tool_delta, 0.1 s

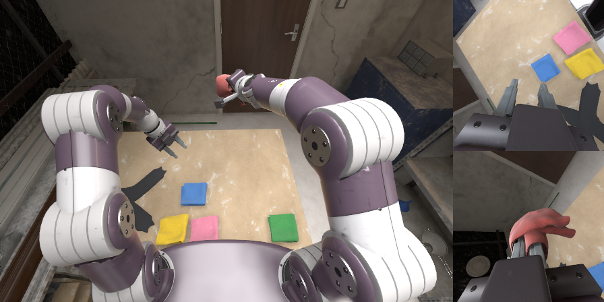R 24 392 597, -24 48 84, 59 77 -26, 10. L -184 585 462, 37 93 7, -64 31 -70, 40. Base. Head 0 52. Camera 1783, 0 79 62, 100 0 0

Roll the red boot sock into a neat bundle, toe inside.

R499500500500500482490 L500500500 B500500500
